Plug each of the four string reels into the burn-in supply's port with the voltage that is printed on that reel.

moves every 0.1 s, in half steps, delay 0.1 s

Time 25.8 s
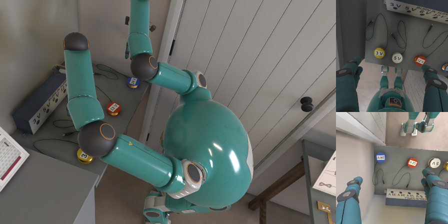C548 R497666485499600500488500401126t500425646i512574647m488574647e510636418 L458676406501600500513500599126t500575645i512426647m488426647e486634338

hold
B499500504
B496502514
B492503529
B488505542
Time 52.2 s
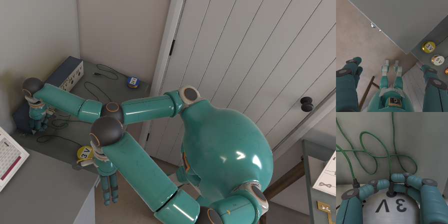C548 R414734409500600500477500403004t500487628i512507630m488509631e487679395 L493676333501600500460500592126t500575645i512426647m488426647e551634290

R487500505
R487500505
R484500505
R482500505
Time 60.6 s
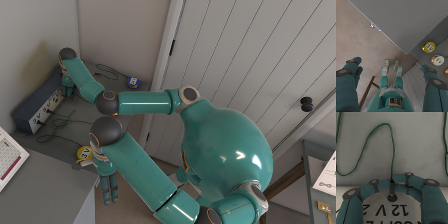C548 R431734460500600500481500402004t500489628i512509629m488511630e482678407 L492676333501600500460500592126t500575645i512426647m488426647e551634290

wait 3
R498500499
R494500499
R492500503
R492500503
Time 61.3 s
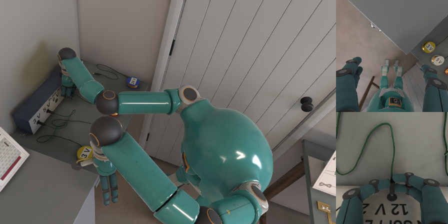C548 R430734460500600500481500402004t500489628i512509629m488511630e482678408 L492676333501600500460500592126t500575645i512426647m488426647e551634290

R490500502
R490500502
R487500503
R487500503
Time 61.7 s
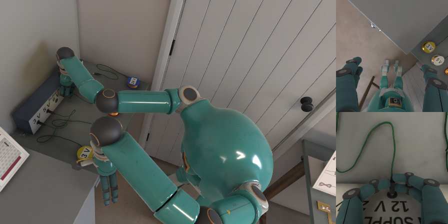C548 R429734461500600500481500402004t500489628i512509629m488511630e482678410 L492676333501600500460500592126t500575645i512426647m488426647e551634290

R487500505
R487500505
R487500503
R487498503
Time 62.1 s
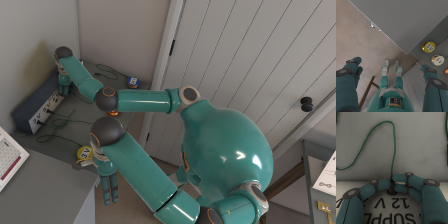C548 R427734461501600500481500402004t500489628i512509629m488511630e481678411 L493676333501600500460500592126t500575645i512426647m488426647e551634290

hold
hold
R495498502
R497498501
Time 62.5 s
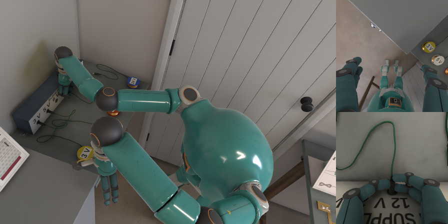C548 R427734461500600500481500402004t500489628i512509630m488511630e481678411 L493676333501600500460500592126t500575645i512426647m488426647e551634290

R500498500
R503498499
hold
hold
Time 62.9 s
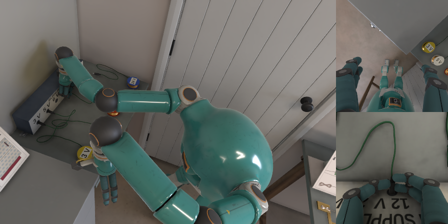C548 R427734461500600500481500402005t500489629i512509630m488511630e481678410 L492676333501600500460500592126t500575645i512426647m488426647e551634290

hold
Rt500512493i500490495m500489494
Rt500504497i500498498m500496497
Rt500495500i500506500m500504499
Rt500492501i500509501m500507500
Rt500491501i500510501m500508500
Rt500494501i500506501
Rt500498500m500502500
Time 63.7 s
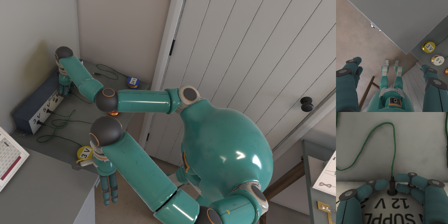C548 R428734461500600500481500402020t500481629i512518630m488518630e481678410 L492676333501600500460500592126t500575645i512426647m488426647e551634290

hold
R504490500m500499500
R510470503
R521462521500496500500
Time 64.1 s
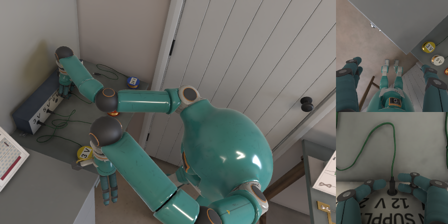C548 R428732461500600500481500402022t500480629i512519631m488519630e482676409 L492676333501600500460500592126t500575645i512426647m488426647e551634290

R533470554500492500500
R541486580500490500500i500499500
R541494589500488500500
R543500590501488498500
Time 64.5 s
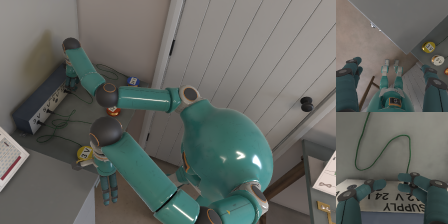C548 R437727476500600500488500401021t500480629i512519631m488518630e480673417 L492676333501600500460500592126t500575645i512426647m488426647e551634290

R543502590501488498500
R543504590500488500500e496496558
R543506590500488500500e498496564
R538506581500490500500e500500558
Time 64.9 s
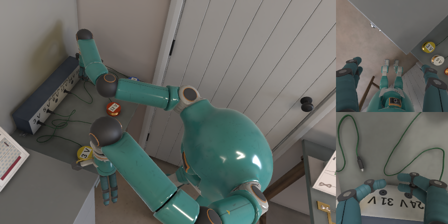C548 R445728494500600500496500400021t500480629i512518631m488518630e479673430 L492676333501600500460500592126t500575645i512426647m488426647e551635290

R532506571502490501500e501498556
R526506555502492501500e502502541
R520504541
R512504526500498500500
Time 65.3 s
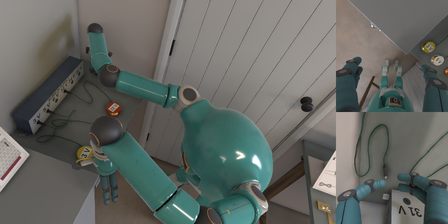C548 R451729508500600500503500400021t500480629i512518631m488518630e479673440 L492676333501600500460500592126t500575645i512426647m488426647e551635290

R506500514
R504500506
R501500503
hold
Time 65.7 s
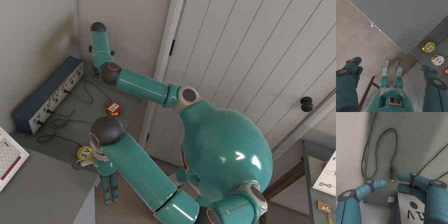C548 R453729511500600500503500400021t500480629i512518631m488518630e480673442 L492676333501600500460500592126t500575645i512426647m488426647e551635290

hold
R501518498t500501500i500499500
R501534498t500504499i500497499m500497499
R500546500t500501500i500499500m500499500
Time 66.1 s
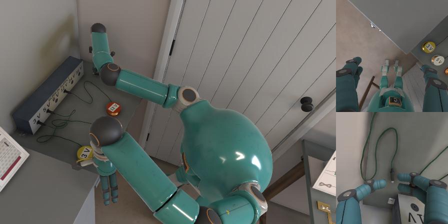C548 R453733511500600500503500400020t500481629i512517630m488518630e479675442 L492676333501600500460500592126t500575645i512426647m488426647e551635290

R500548500t500504498i500496498m500496498
R501540498501500498500t500500501i500499500m500499500
R501530498t500503499i500497499m500498499
R500518500500500500500t500499501i500501501m500501501
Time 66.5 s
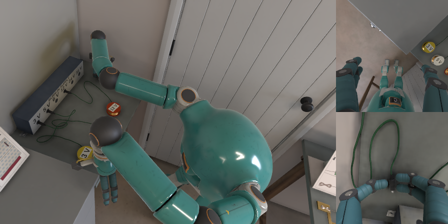C548 R453742511501600500503500400015t500483629i512515630m488516629e479680441 L492676333501600500460500592126t500575645i512426647m488426647e551635290

R500510500m500501501
R500506500i500502501
hold
Rt500504501i500497501m500497501
Rt500505501i500496501m500496501
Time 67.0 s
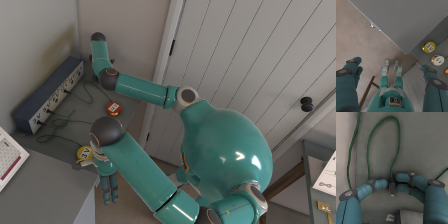C548 R453743511501600500503500400015t500483629i512515630m488516630e479681442 L492676333501600500460500592126t500575645i512426647m488426647e551635290

hold
Rt500504500i500495500m500495500
Rt500499500i500495500m500500501
Ri500499500m500499500
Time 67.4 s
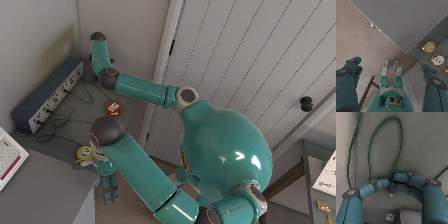C548 R453743511500600500503500400008t500487630i512511631m488512631e479680442 L492676333501600500460500592126t500575645i512426647m488426647e551635290

Rt500505496i500496497m500496497
Rt500511493i500493495m500492495
R500502500t500515491i500490494m500489494
R500492500i500489494m500489494
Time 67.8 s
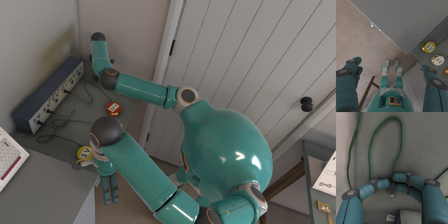C548 R453743511501600500503500400005t500488628i512510629m488512629e479681442 L492676333501600500460500592126t500575645i512426647m488426647e551635290

R500482500
R500474500m500488494
R500470500
R497476501
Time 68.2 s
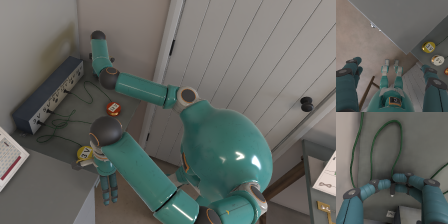C548 R453739511501600500503500400004t500489628i512509629m488511629e479678441 L492676333501600500460500592126t500575645i512426647m488426647e551635290

R498484499
R500492500
hold
hold
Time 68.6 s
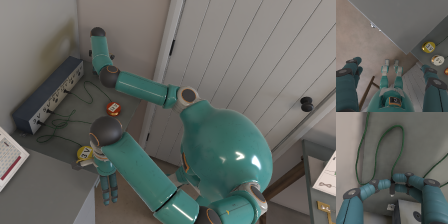C548 R453736511501600500503500400004t500489628i512509629m488511630e479677441 L492676333501600500460500592126t500575645i512426647m488426647e551635290

R493498479500504500500
R482498451500508500500
R472496426500512500500
R467496413500516500500
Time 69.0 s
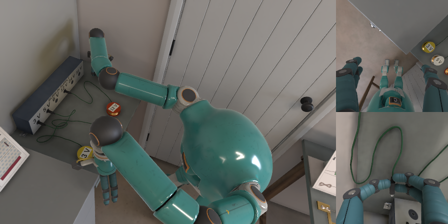C548 R450736504500600500499500400004t500489628i512509629m488511630e479677433 L492676333501600500460500592126t500575645i512426647m488426647e551635290

R466496405500518500500
R466496407500518500500
R468496420500516500500
R473496438498512499500
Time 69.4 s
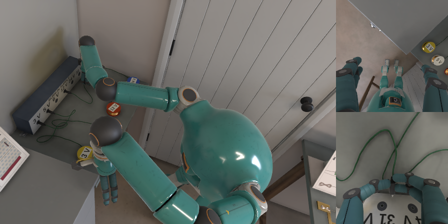C548 R443735484500600501486501401004t500489628i512509629m488511630e480676418 L492676333501600500460500592126t500575645i512426647m488426647e551635290

R476498463498508499500
R476500486
R483500498
R490500502
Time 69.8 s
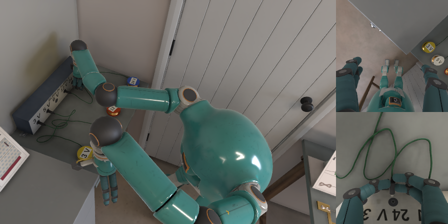C548 R437734477501600500481500402004t500489628i512509629m488511630e480677416 L492676333501600500460500592126t500575645i512426647m488426647e551635290

R495500502
hold
hold
hold
R496500500
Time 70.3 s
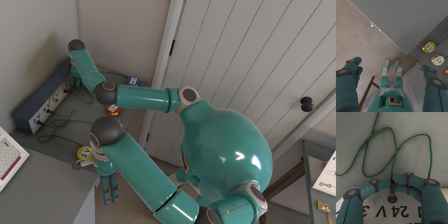C548 R437734477501600500481500402004t500489628i512509629m488511630e480677417 L492676333501600500460500592126t500575645i512426647m488426647e551635290

R491500500
R490500502
R492500503
R492500503
